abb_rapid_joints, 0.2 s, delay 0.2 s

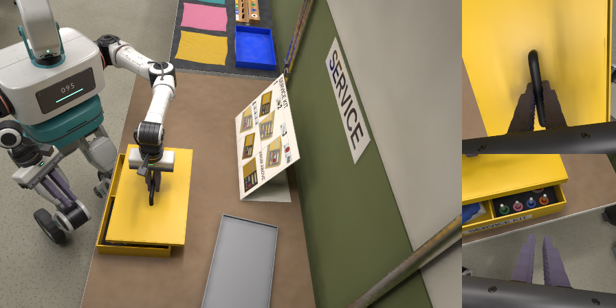R joints 120 67 -99 135 -92 76 -127, 423 -211 139, 47 15 -87, 30 -95 0, 14. L joints 103 2 -88 53 -81 99 3, 551 7 122, 0 0 -100, -76 -65 0, 13. Torso joints 238. Base. Camera 1079 -418 1131, -34 54 -77, 75 65 13
T_ROB_R: MoveAbsJ [120.1,67.2,-98.9,135.1,-91.7,76.3,-127.5], vmax, fine, tool0;
T_ROB_R: g_MoveTo 13.7;
T_ROB_L: MoveAbsJ [102.5,1.5,-88.5,53.0,-81.2,98.8,3.2], vmax, fine, tool0;
T_ROB_L: g_MoveTo 13.3;
Set_torso [238.5];
Set_base [0.0,0.0,0.0];

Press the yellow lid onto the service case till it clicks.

T_ROB_L: MoveAbsJ [102.0,0.8,-88.3,57.1,-81.0,97.9,7.9], vmax, fine, tool0;
T_ROB_L: g_MoveTo 0.5;
